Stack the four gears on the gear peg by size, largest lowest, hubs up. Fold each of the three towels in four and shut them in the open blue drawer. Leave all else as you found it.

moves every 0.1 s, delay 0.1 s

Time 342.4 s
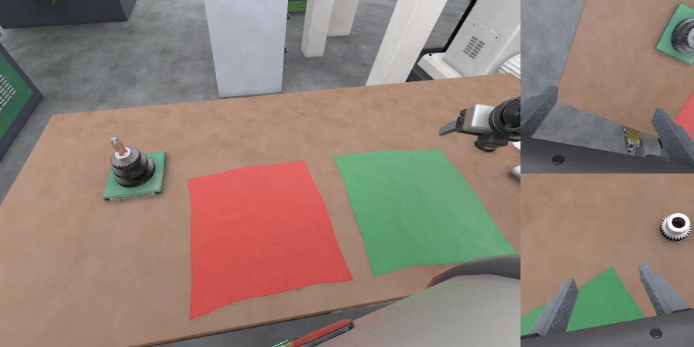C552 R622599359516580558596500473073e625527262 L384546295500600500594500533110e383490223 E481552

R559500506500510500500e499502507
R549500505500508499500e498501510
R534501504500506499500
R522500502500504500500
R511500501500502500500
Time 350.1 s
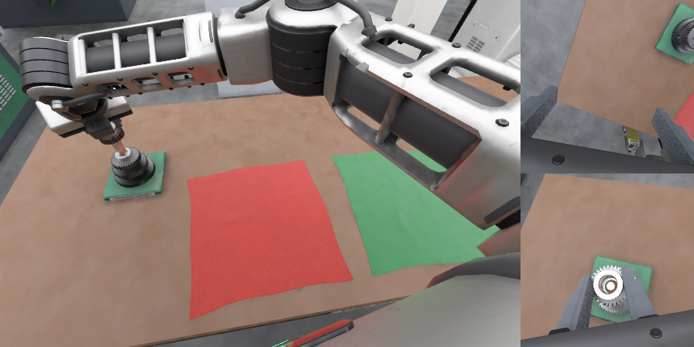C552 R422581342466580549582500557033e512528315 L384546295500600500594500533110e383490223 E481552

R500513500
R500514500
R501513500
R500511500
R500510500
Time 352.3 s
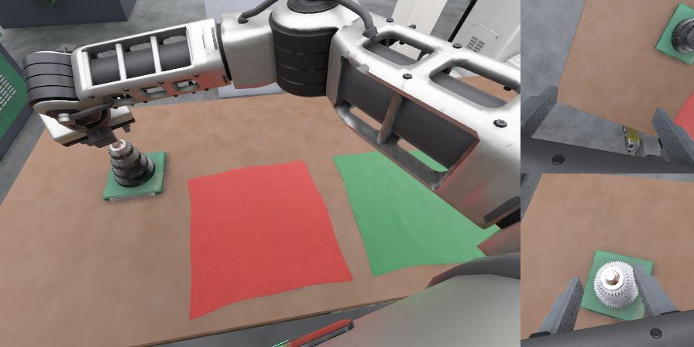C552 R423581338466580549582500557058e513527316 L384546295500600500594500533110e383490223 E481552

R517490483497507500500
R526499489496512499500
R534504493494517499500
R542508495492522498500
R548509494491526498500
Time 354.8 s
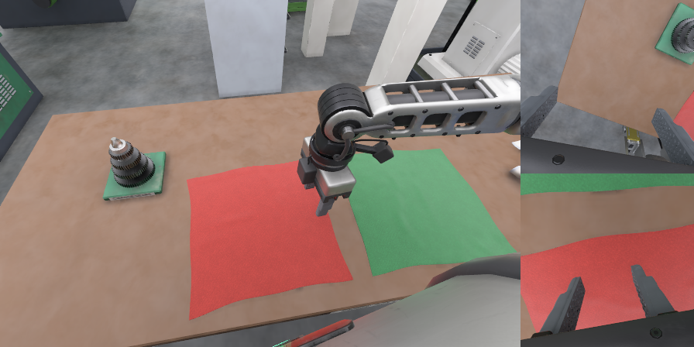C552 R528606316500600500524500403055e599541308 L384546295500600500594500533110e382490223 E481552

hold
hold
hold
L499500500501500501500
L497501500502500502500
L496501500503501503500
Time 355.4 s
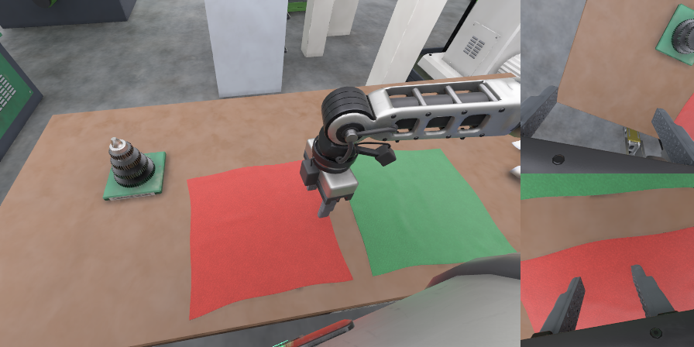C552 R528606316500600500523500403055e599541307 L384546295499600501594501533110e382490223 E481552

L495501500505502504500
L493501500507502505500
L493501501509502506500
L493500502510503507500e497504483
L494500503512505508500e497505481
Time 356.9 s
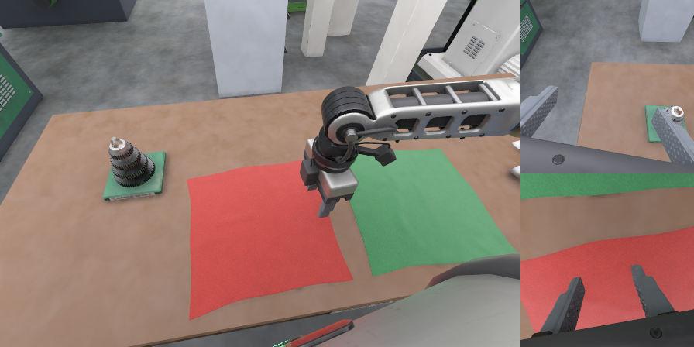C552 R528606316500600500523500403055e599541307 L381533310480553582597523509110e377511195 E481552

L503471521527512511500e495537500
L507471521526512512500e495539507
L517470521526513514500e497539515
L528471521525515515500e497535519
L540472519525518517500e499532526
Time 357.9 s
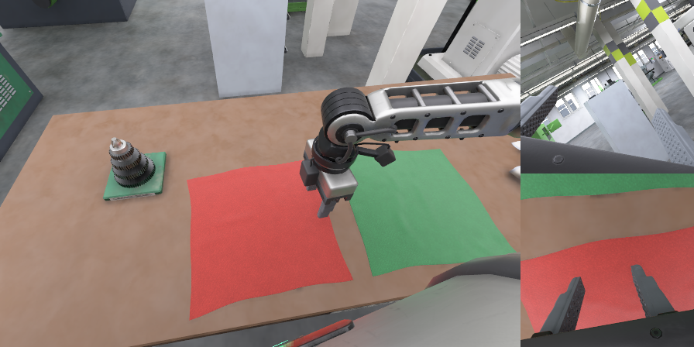C552 R528607316500600500523500403055e599541307 L420504328540467586567574498110e375545214 E481552

L596496482525526528500
L596507475524527530500
L591517469524528532500
L584528464524528533500
L573539461523527534500
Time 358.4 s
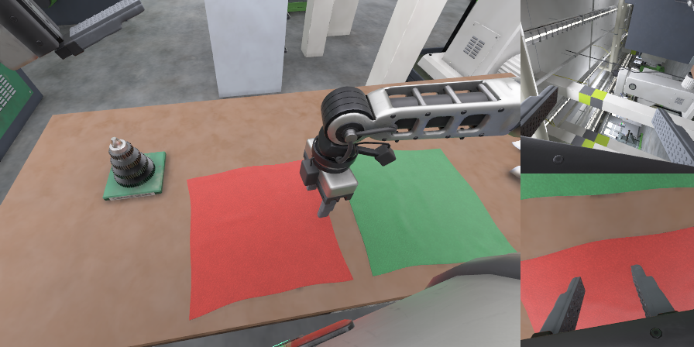C552 R528606316500600500523500403055e599541307 L470507316590476537519597516110e378543239 E481552

L560548461523526535500
L545554464522526536500e517468534
L529557469521525536500e516464529
L513557475521523535500e518463524
L500554482520522534500
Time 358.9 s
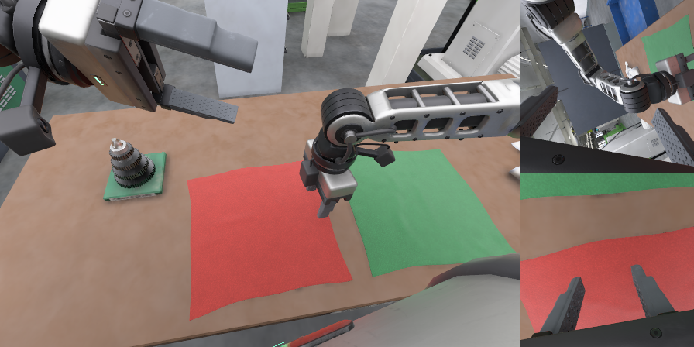C552 R528607316500600500523500403055e599541307 L496535297594534491476579556110e387528258 E481552

L489548489519520534500
L481542496518518533500e518466513
L475535502517517531500e517467510
L471527507515515529500e517471508
L470520509513513527500e516474505
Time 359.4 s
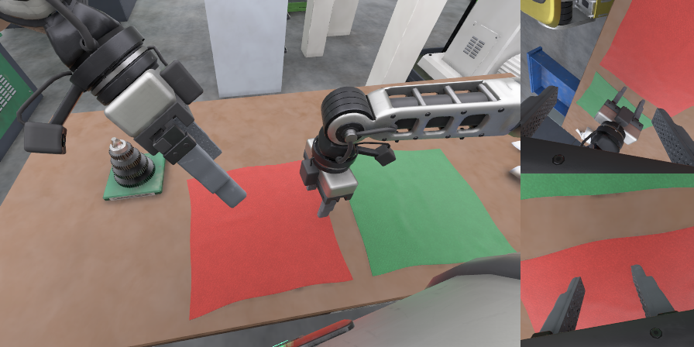C552 R528607316500600500523500403055e599541307 L487558294551585485466536587110e396511266 E481552

L470514511511511524500e515476503
L472508511509509521500
L475504511508508518500
L479502509506506516500
L483500508505504513500
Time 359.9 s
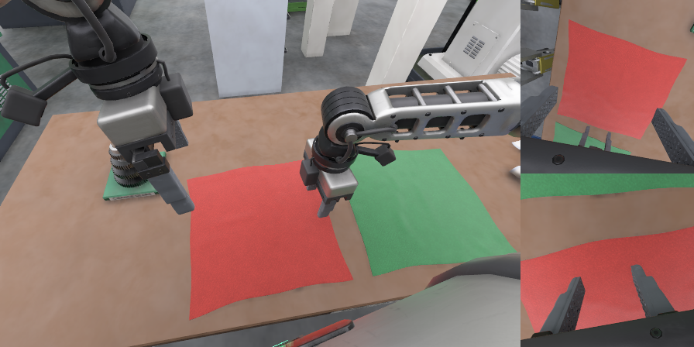C552 R528606316500600500523500403055e599541307 L473563300512599496474507596110e403499268 E481552

L488499506504503509500
L493499503502502505500
L497500501
hold
hold
L500508499
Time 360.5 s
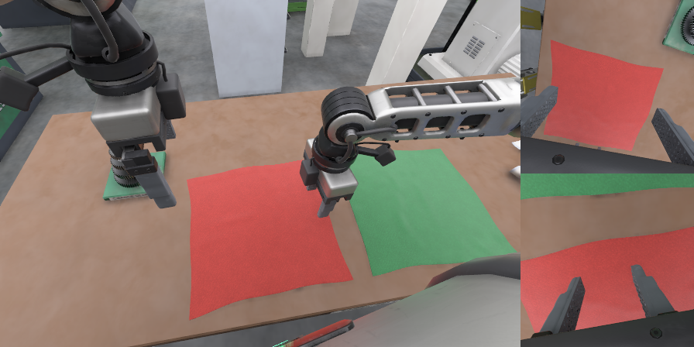C552 R528606316500600500523500403055e599541307 L468563302500600500478500597110e405496268 E481552

L500518499500500500460
L500532500500500500460
L500543501500500500460e503517510
L500556500500500500486e504523513
L500562499e505529514
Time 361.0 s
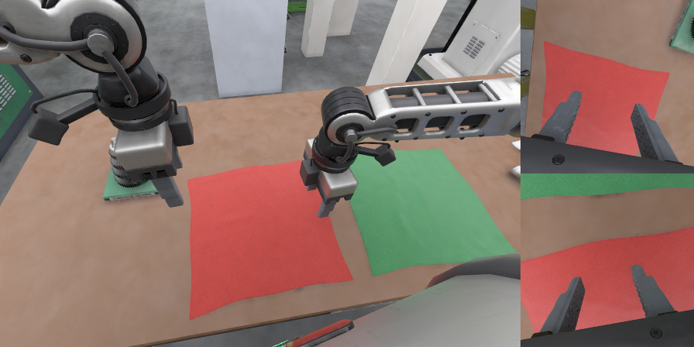C552 R528606316500600500523500403055e599541307 L468575302500600500478500597058e406501271 E481552

L500559499e506530513
L500550500
L501536500
L500523499
L500511500
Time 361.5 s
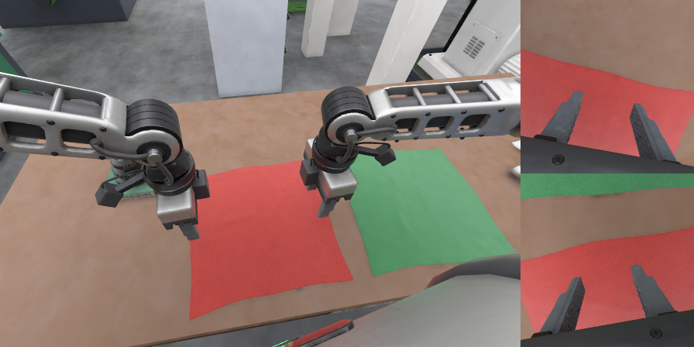C552 R528606316500600500523500403055e599541307 L468604302500600500478500597056e409516278 E481552

hold
hold
hold
R500505501 L500505501
R500511503 L500511503
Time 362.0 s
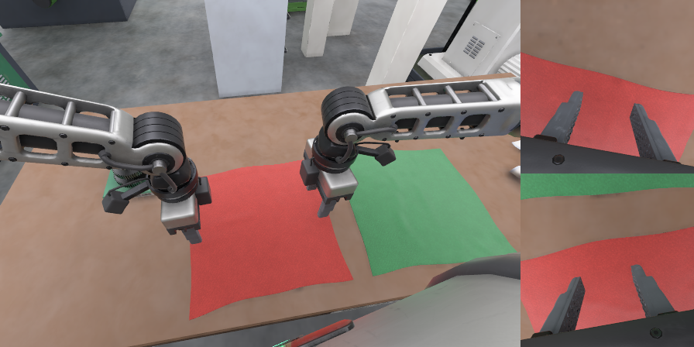C552 R528607316500600500523500403055e599541307 L468607302500600500478500597056e409518278 E481552

R500519504 L500518504
R500523504 L501522505
R500521503 L501522504
R500516503500501500500 L500517502
R500510501 L500510501
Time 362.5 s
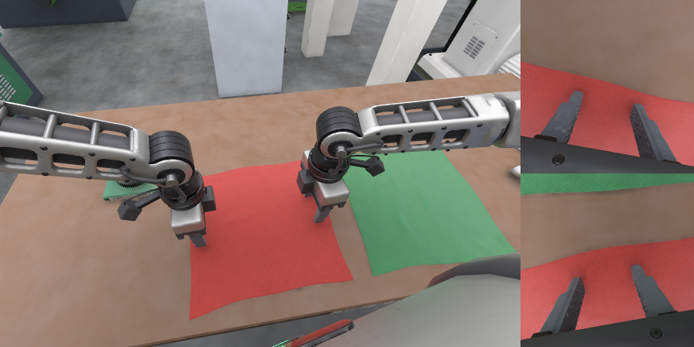C552 R528617318500600500523500403055e598544307 L468617304500600500478500597056e411524280 E481552

R500506500500500501491 L500505501500500500490
R500503500 L500502501
R501502501500500500490 L499502501500500500490
R500502502
R500503502500500500490 L499502501500500500490
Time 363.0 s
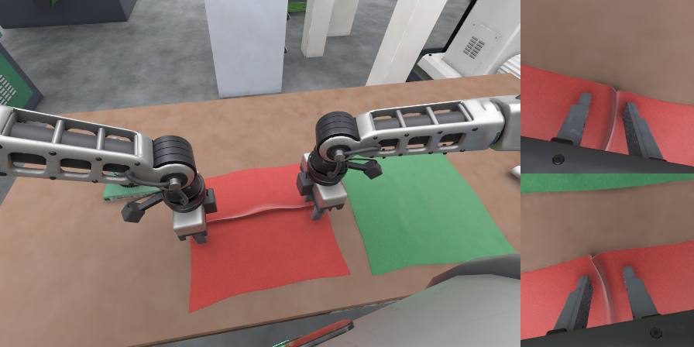C552 R528618318500600500522500402037e598545307 L468618304500600500478500597038e412526280 E481552

R500503502500500500490 L499502502
R500502502499500500490 L499502502500500500490
R500502502500500500490
R500503502500500500492 L499502502500500500491
hold
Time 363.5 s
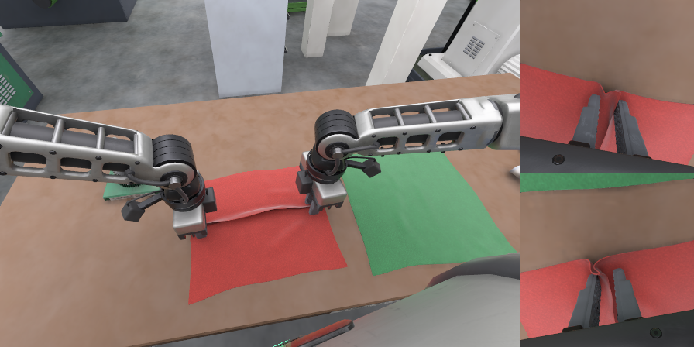C552 R528618319499600500522500403008e597545308 L468618305500600500478500598010e412526280 E481552

R501502502500500499495 L499502502500500500495
L499502502500500500495
R501503502
R501503502 L498503502
R501502502
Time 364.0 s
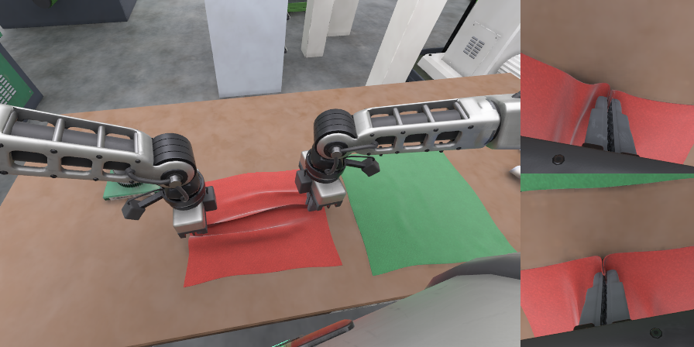C552 R528618320500600500522500403003e597546308 L468618306500600501478500598003e412526281 E481552

hold
R501503502
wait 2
R500498503 L498498503
R500493506 L497493506
R499485511 L497485511
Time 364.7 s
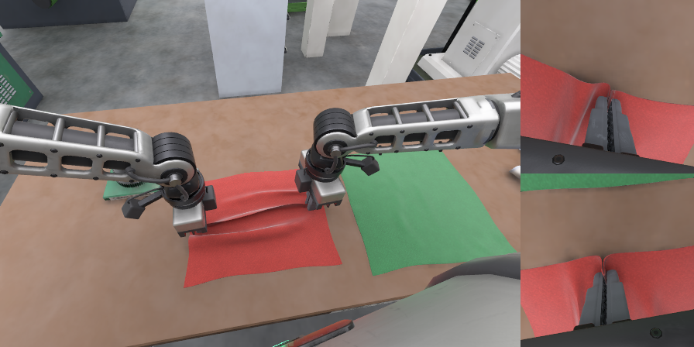C552 R528618320500600500522500403003e597545308 L468618306500600500478500598003e412526280 E481552

R498478515 L496478514
R496472520 L495472519
R495468524e494485508 L494468524e501482498
R494467528 L493467528
R494469531 L493468531
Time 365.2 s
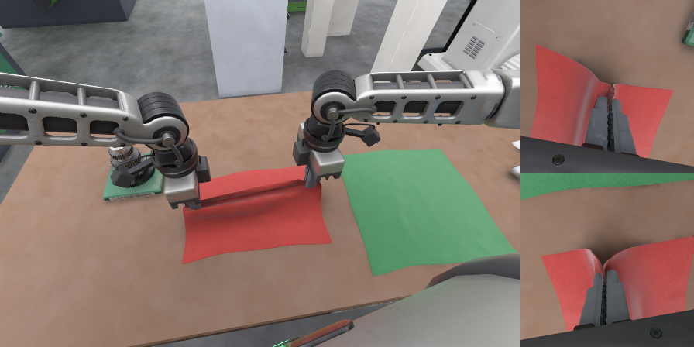C552 R526606329500600500522500403003e595540311 L465606315500600500478500598003e411519279 E481552

R493471534 L492471534
R493472537 L492473536
R492474537 L492474537
R492475536 L492475536
R493478532 L493478531
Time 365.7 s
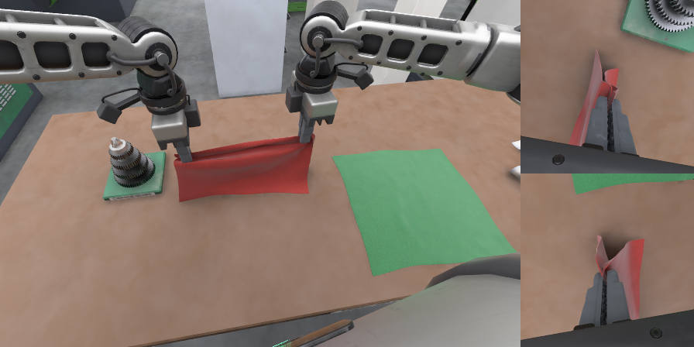C552 R522590347500600499522499403003e587535317 L461590333500600500478500598003e415515281 E481552

R495483526 L494482526
R496488518 L496488518
R497492512 L498492512
R499496506 L498496506
L499499502500500500500
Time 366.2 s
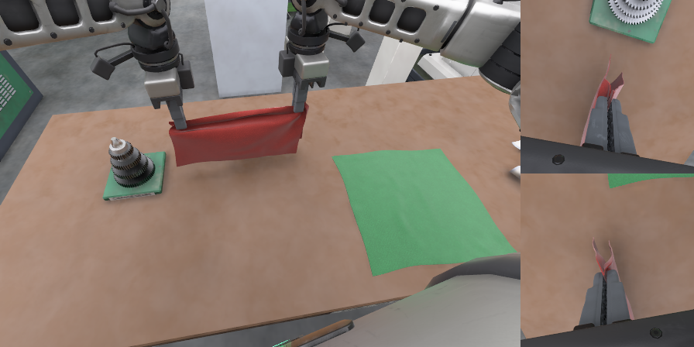C552 R519581360500600500522500403003e579532321 L458581345500600500478500598003e422515284 E481552

hold
hold
hold
hold
hold
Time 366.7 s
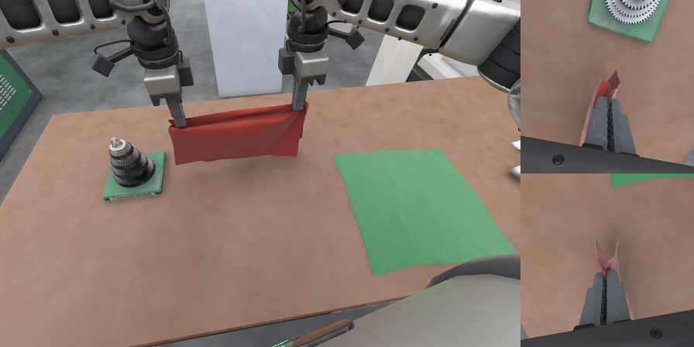C552 R519581360500600500522500403003e579532321 L458581346500600500478500598003e423515284 E481552

hold
L500500500
hold
hold
R501503497 L501503497
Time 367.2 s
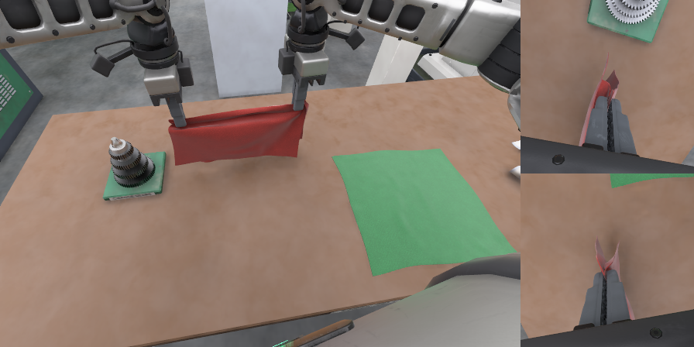C552 R519581360500600500522500403003e579532321 L458581346500600500478500598003e423515284 E481552

R502506492501500501500 L502506492502500501500
R503511486503500501500 L502511486503500501500
R504515481504500501500 L503515481504500501500
R506521475505500501500 L505520476505500501500
R507524472505500501500 L506524471505500501500
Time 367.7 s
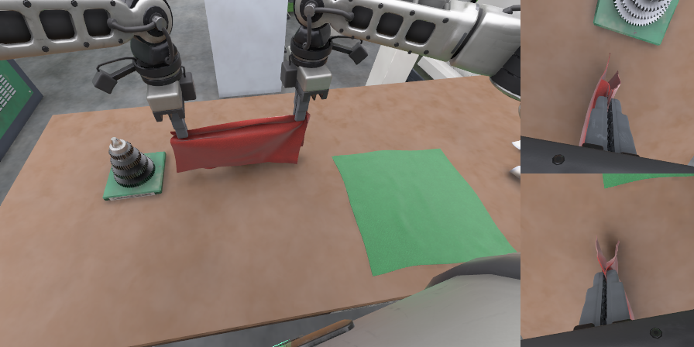C552 R520585355499600504522504403003e584534318 L459585341499600504478496597003e418515282 E481552

R507526470505500501500 L507526469505500501500e488498494
R507526469504500501500 L507526469504500501500e491498495
R507525470504500501500 L507525470504500501500e494501497
R506524472503500501500 L506525471503500501500e497503499
R505523473502500500500 L505523473502500500500
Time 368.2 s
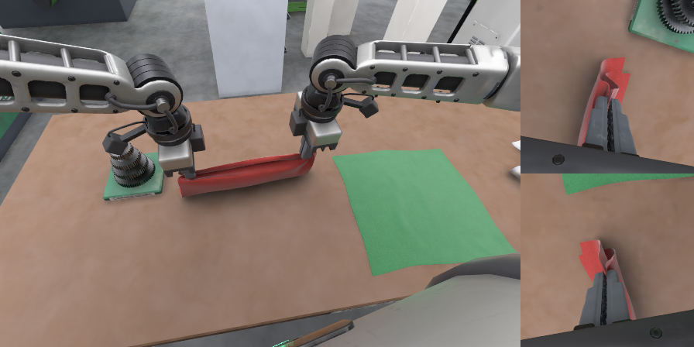C552 R524599339497599513522513403003e595538311 L463599325497599513478486597003e412514279 E481552

R506523474502500500500 L505522475501500500500
R506522476 L505521476501500500500
R505520477501500500500 L505520477501500501500
R504517480 L504518480
R504514484 L503515483
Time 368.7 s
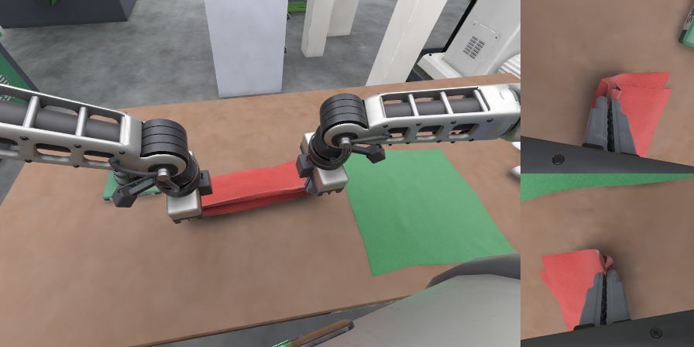C552 R527611325496599516522516404003e599543307 L466611311496599517478483596003e412518280 E481552

R503510489500500500500 L503510488
R502507492500500500526 L502506492500500500525
L500503497
R500501499 L500501499
hold
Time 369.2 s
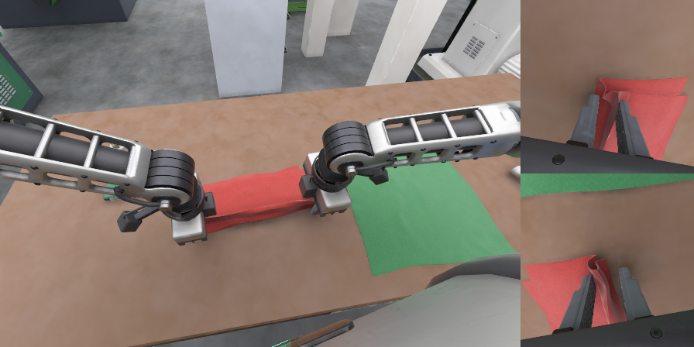C552 R528616320496599516522517404029e600545305 L468616306496599517478483596028e412521280 E481552

R500500499
R501499496 L501500496
R502498492e502495500 L502498491
R502493488e504494499 L502492487
R501487487500501500503 L501484487
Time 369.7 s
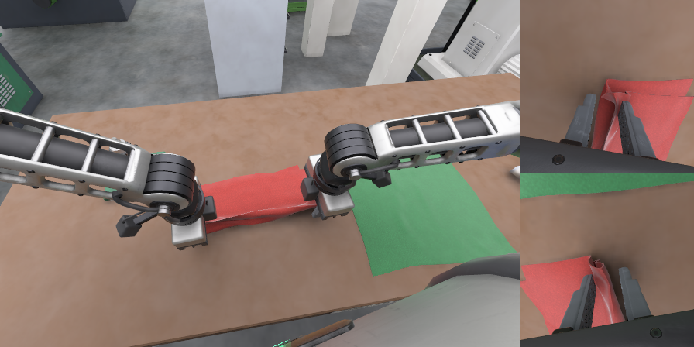C552 R529615317496599516522517404029e601544305 L468615303496599517478483596028e412521280 E481552

R498481490500505500500 L494472490498500499500
R494478496499510500511 L485461494496500499500
R486480502498516500500 L473453499494500499500e473467474
R481485507497522500511 L464451502492500499500
R477490509497526500500 L456455499491499498500
